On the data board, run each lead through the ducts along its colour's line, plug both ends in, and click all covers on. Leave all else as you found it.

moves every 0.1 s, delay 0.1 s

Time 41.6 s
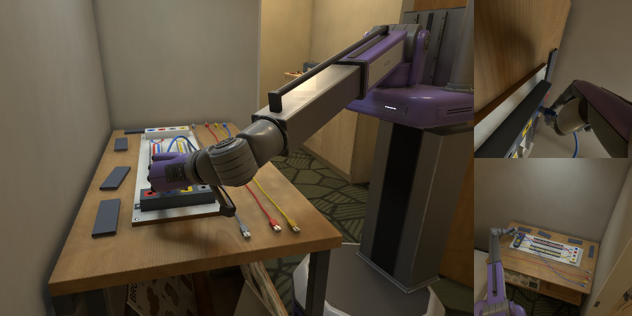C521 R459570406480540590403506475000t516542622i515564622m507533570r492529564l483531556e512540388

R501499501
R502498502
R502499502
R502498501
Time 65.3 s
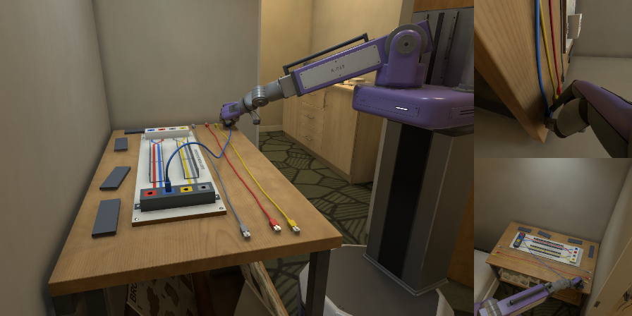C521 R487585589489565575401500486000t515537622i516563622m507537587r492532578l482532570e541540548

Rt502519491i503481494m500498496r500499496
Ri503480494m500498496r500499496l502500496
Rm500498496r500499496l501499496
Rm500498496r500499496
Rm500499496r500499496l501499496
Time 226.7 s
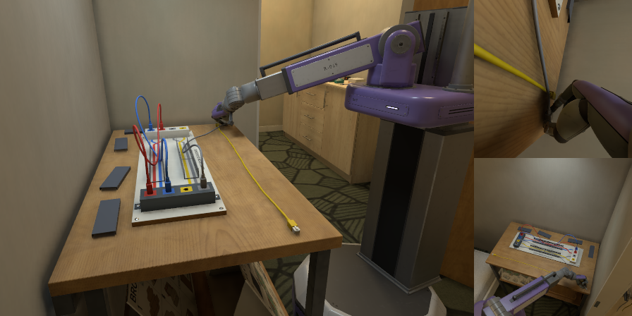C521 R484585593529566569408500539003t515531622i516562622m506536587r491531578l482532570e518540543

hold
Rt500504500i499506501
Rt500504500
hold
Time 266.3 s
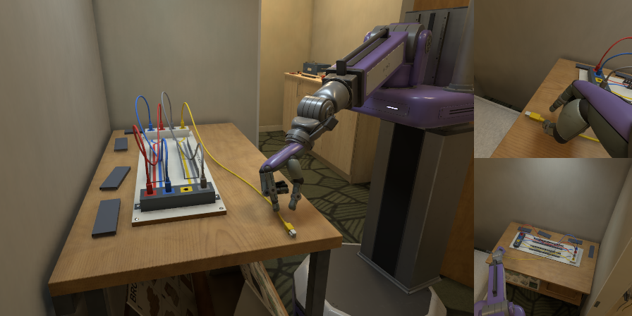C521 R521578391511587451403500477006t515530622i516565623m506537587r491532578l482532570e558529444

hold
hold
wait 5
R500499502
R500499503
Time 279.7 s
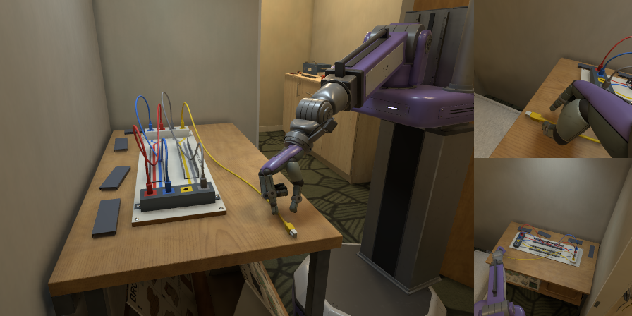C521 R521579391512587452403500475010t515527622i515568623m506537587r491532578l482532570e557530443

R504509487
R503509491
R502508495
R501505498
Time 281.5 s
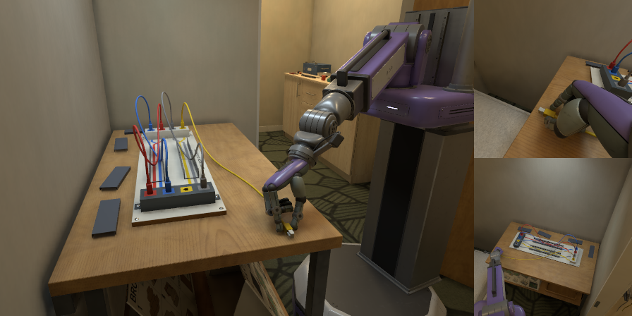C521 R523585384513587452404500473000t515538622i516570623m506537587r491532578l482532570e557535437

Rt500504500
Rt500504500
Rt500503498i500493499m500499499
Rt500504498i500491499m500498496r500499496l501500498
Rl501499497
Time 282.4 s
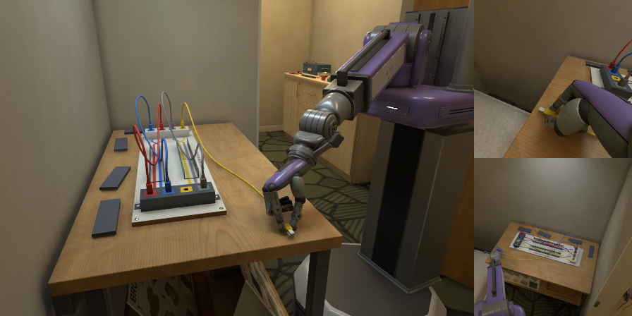C521 R523585384513587452404500473000t516541622i515564622m506536584r491530574l482531566e557535437

Ri503483496m501498496r500499496l502500496
Rm501498496r500499496l501500496
Ri502482495m500499496r500499496l500500497
R499494501499500500500t502518491i502482495m500499496r500499496l500500497
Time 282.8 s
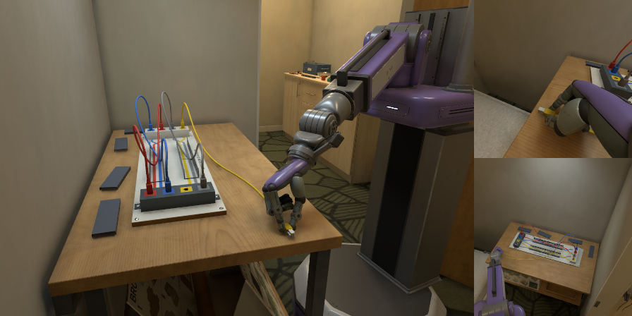C521 R523585384513587452404500473000t516542621i516564623m507535582r492529570l484531561e557535437

R497487501m500499496r500500496
R493475501499500500500m500499496r500500496
R489462500498500499500
R486451500497500499500t502518492m500499496r500500497
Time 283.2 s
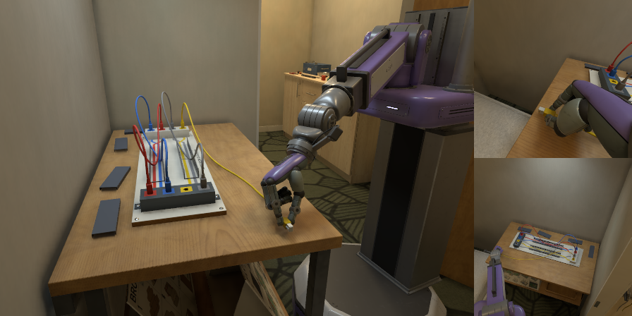C521 R521580384513586451404500473000t516542621i516564623m507535579r492529566l483531557e556531437

R484447500497501499500m500499496
R484445499497501499500
R484445499497500500500m500499496
R483444500497500500500
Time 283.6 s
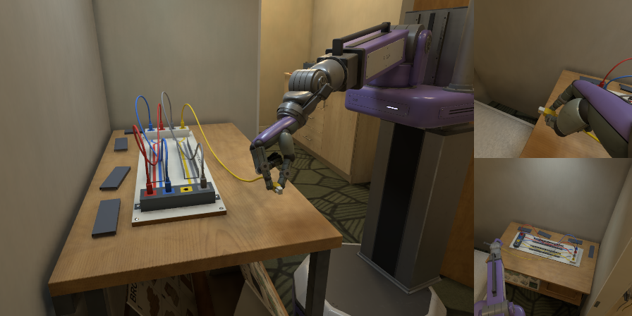C521 R515559383514584448403501474000t516542621i516564623m506534574r492528565l483531557e551515438

R484445500497501499500m500499496
R484445500496501499500
R484444500
R484445500497500500500
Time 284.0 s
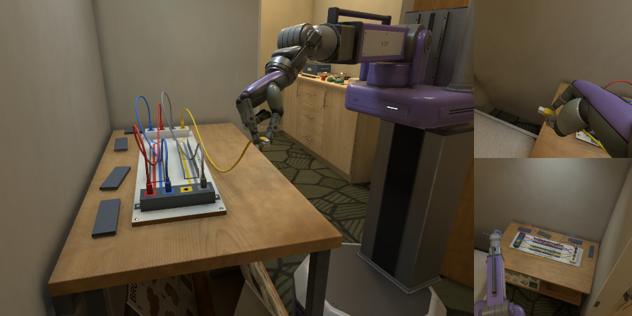C521 R509536383515582445403500475000t516542621i516564623m507533571r492528565l483531557e545497438

R484445499497500499500
R481445499496500499500
R478446498
R472452496
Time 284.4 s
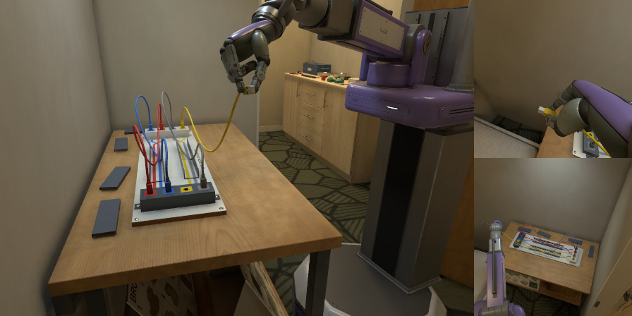C521 R502513382515580442403500475000t516542621i516564623m507533570r492528565l483531557e538480438

R464459494
R457469491501501501500
R450479489503501501500
R454494492507500502500
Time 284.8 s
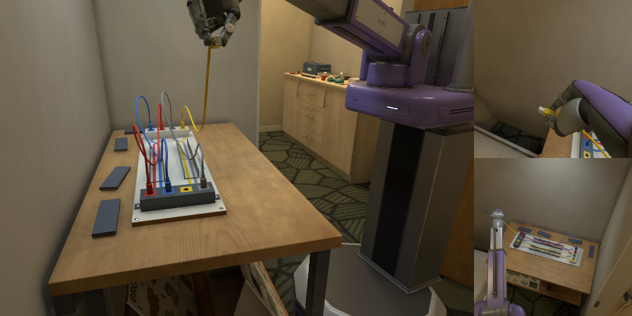C521 R487496379515580442403500475000t516542621i516564623m507533570r492528565l483531557e524465433

R464509497512500504500
R479522503516500505500
R491530508518500505500
R498532511518501505500
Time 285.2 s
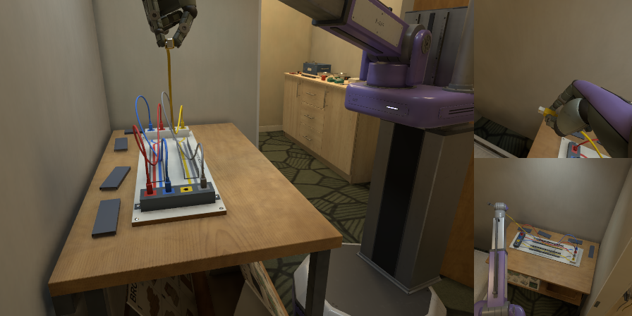C521 R471499377512589455403500475000t516542621i516564623m507533570r492528565l483531557e511463425

R500533511519501505500
R500533511519500505500
R500533512519500505500
R500533513519500505500
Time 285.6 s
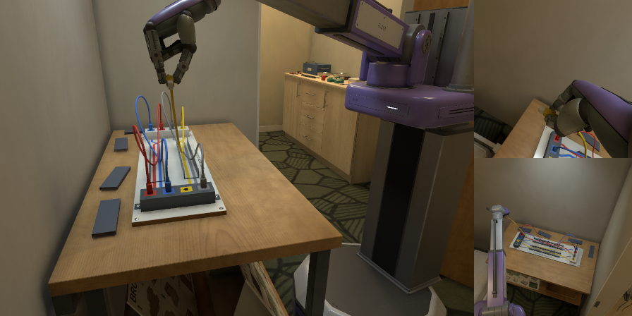C521 R470514382505598480403500475000t516542621i516564623m507533570r492528565l483531557e512470419

R499533514520500505500
R499533514520500505500
R499532515519500505500
R499530515519500505500
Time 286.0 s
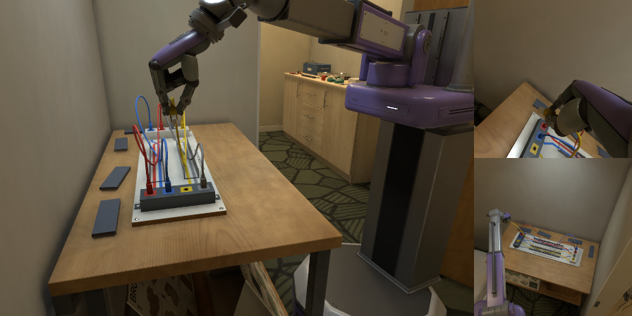C521 R470528388498600508403500475000t516542621i516564623m507533570r492528565l483531557e515481412

R500528514519500505500
R501526513519500505500
R501524514519500505500
R501523514519500505500
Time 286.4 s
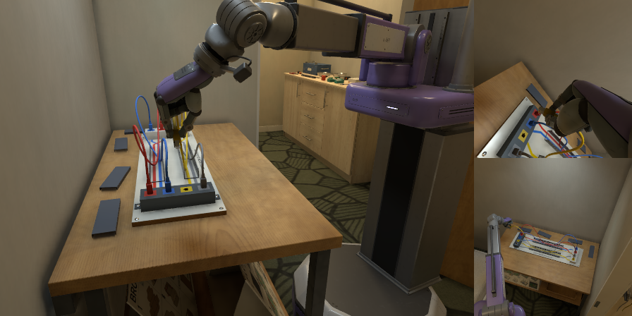C521 R469541394491594534403500475000t516542621i516564623m507533570r492528565l483531557e517493406

R501524513520500505500
R501524513519500505500t503517492
R502526513519499505500
R502528513519498505500
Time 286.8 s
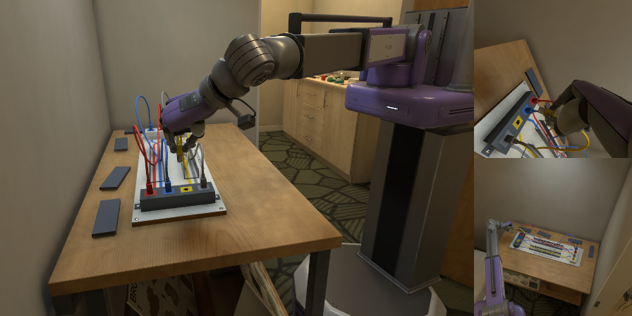C521 R469550400485580558403500475000t516542621i516564623m507533570r492528565l483531557e519507400

R502530513519498505500
R502529513517498505500
R502526511515498505500
R502520509512498504500
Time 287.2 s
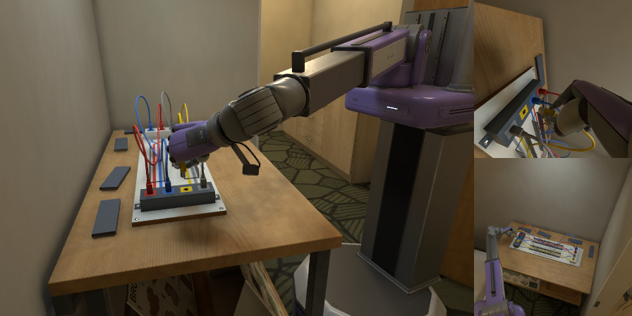C521 R469562406478561576404500473000t516542621i516564623m507533570r492528565l483531557e522525397

R501512506508499502500
R501506504
R500501502501500500500
hold
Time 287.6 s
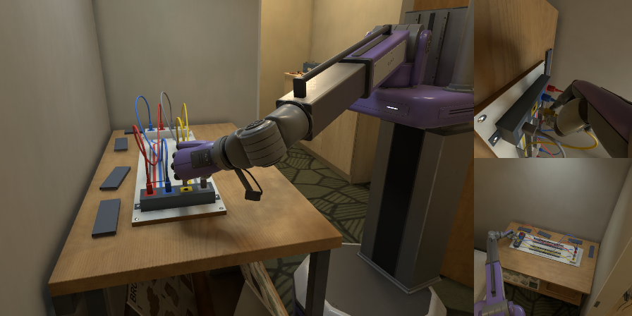C521 R469568409475549583404500471000t516542621i516564623m507533570r492528565l483531557e524535396

hold
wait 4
R501501501
R501502502500501499500
R501502502
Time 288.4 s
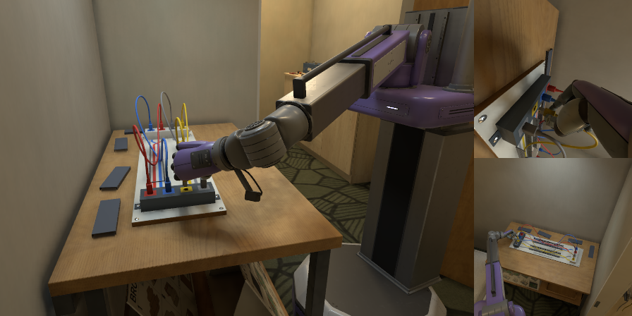C521 R469568409475549583404500471000t516542621i516564623m507533570r492528565l483531557e524535396

R501501501
R501502501
R501503501
R500504502
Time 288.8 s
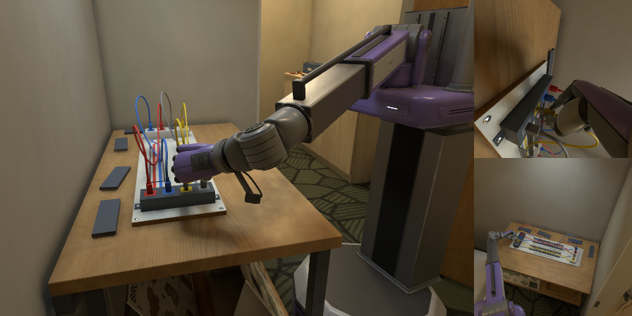C521 R470570409476549584404501472000t516542621i516564623m507533570r492528565l483531557e524536396

R500503501
R500502501
hold
hold
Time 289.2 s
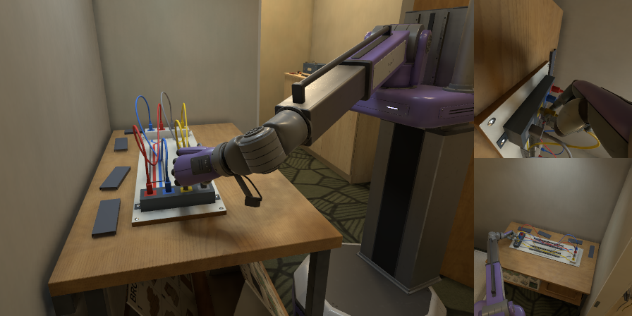C521 R470571409476549584404501472000t516542621i516564623m507533570r492528565l483531557e524537396

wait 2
R500501502
R500502502
Rt503516493i503481495
hold
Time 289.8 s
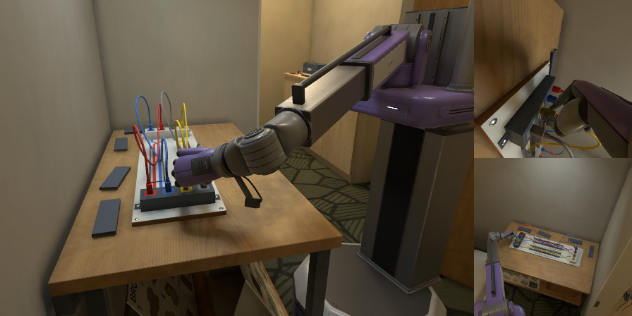C521 R470572409476549584404501472000t516542621i516564623m507533570r492528565l483531557e524538396

hold
R500500501497500499500t503518492i503479494
R500500502495500498500i503478493
R500498503491500498500t503519491
R500498503488500497500t504519491
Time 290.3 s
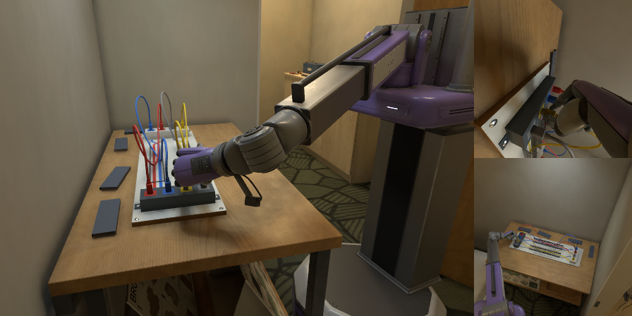C521 R470572409476552582404501472000t516542621i515564622m507533570r492528565l483531557e523536396

R500497503485500496500
R500497503484500496500
R500497503483500496500
R500497502484500496500
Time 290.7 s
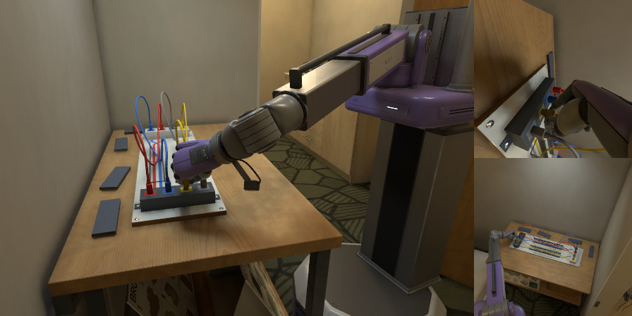C521 R469572409479568570404500472000t516541622i516563622m507533570r492528565l483531557e522530403

R500498502486500497500
R500498502489500497500t502521490
R500498502492500498500
hold
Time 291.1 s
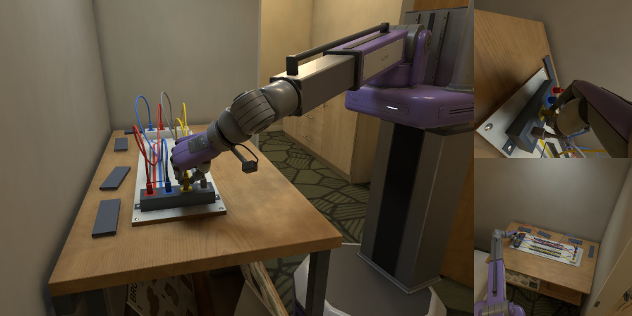C521 R469571409483581556404499472000t516541622i516564622m507533570r492528565l483531557e521525410

R501499501498500500500
hold
hold
hold
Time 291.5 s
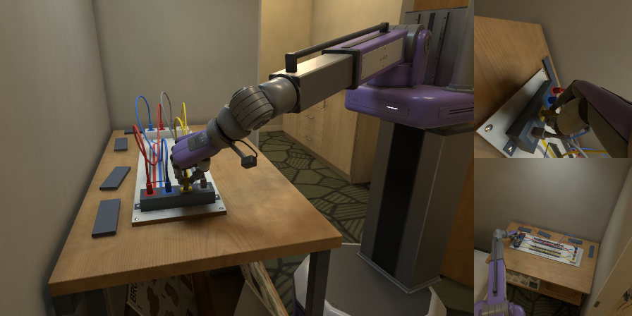C521 R469572410484584552404499472000t515542621i515564622m507533570r492528565l483531557e521524412

R500502500t505529483i506469488
R500506500t505531482i506467487
R501508500t505531481
R501510500
R500512501
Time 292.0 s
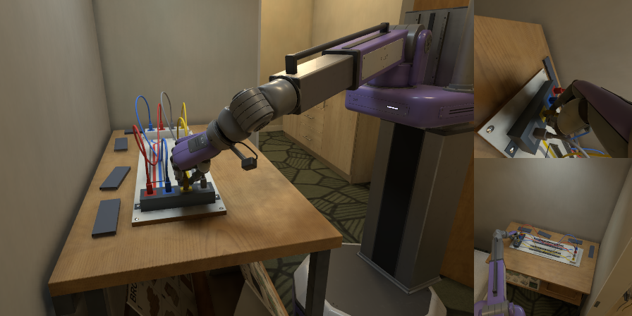C521 R470572409483583552404498472000t514543621i515564622m507533570r492528565l483531557e521525411

R500513501
R500511501
R499512501
hold
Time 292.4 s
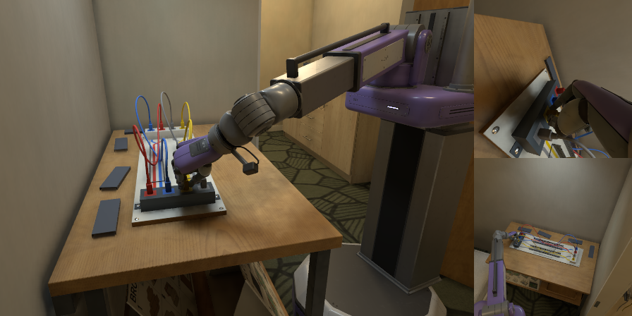C521 R470574409483583552404497472000t512544620i515565623m506533570r492528565l483531557e521527411

hold
hold
hold
hold
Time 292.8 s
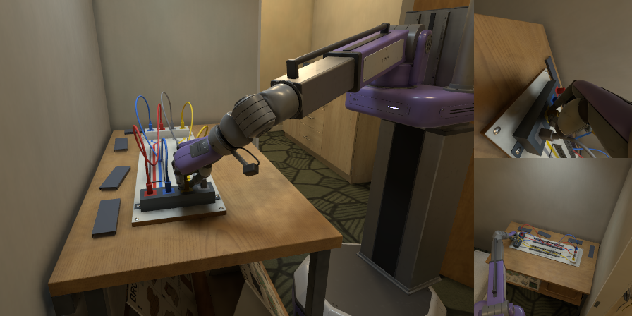C521 R470575409482583552404497472000t511544620i515565623m506533570r492528565l483531557e521527411

hold
hold
R498505502t509528484
R498500502t508519490i505472491m500500503r500501502l500500502
R498498502t505501498i502487497m500500508r500501506l500500505
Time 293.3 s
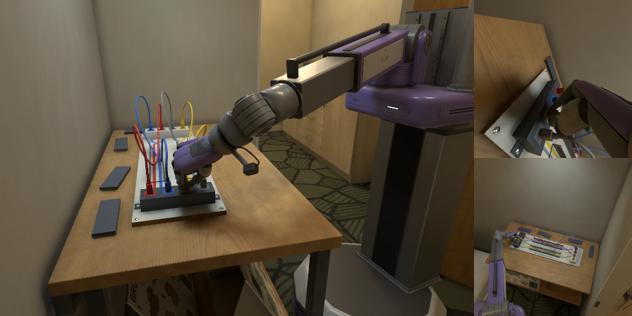C521 R470574409483583552404497472000t511544620i515565623m506533570r492528565l483531557e521527411

R498497502t503488502i500499500m500502511r499502512l500500511
Rt503487502i500501500m500502508r499502510l499502512
Rt503487502m500501505l499502510
Rt501489501m500501503r500501504l499502507
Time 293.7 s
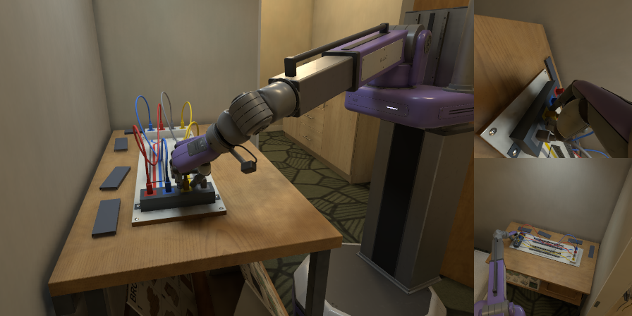C521 R469574409483584552404498472000t515536621i515565623m506534580r491530576l483531567e521526411

R501498501t500490501m500501503r500501502l499502506
R502494498t499492501m500502506
R504489494r500500499
R506482489t498495501
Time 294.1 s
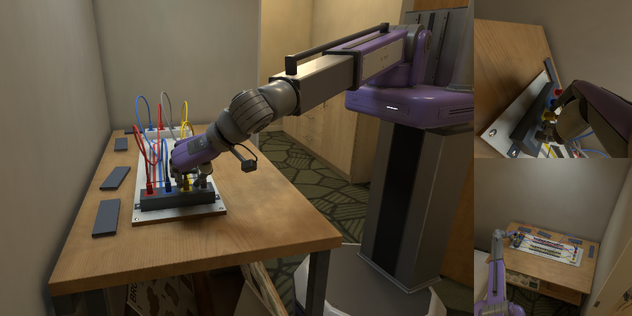C521 R470572408484584553404499472008t517528622i515565623m506535585r491532580l481533573e521525410

R508477487t498499500l501500499
R511468488499501499500t499503500l501499498
R515460493t500505500
R517453498496502499500l501500498
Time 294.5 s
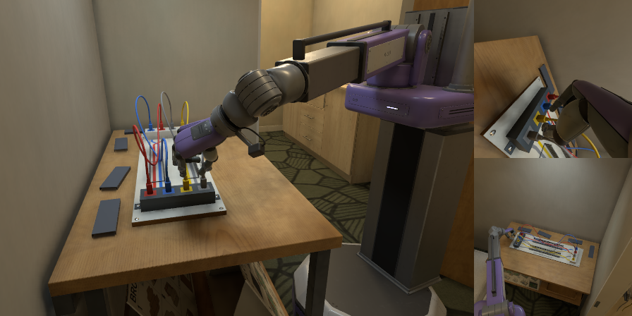C521 R473562402485584552404499473010t515526622i515565623m506536587r492531579l481533572e523517406

R517451504492502498500l501500499
R511456511488502496500
R506464517485501495500
R502470519483500495500
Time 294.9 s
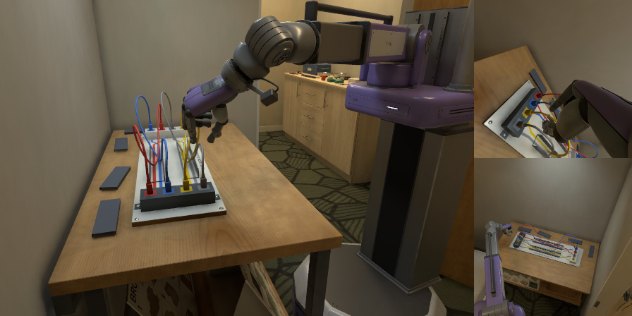C521 R479544404489590541403499475006t515530622i515565623m506536587r492531578l482532571e528499410

R501473519482500496500
R500475519482500496500
R500476519483500496500
R499479517485500496500
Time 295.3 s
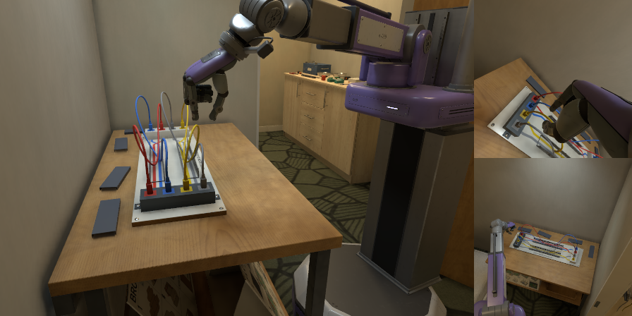C521 R480533410495598517403499475006t515530622i515565623m506536587r492531578l482532571e527487427

R500483514487500497500
R500488510491500498500
R500493507495500498500
hold
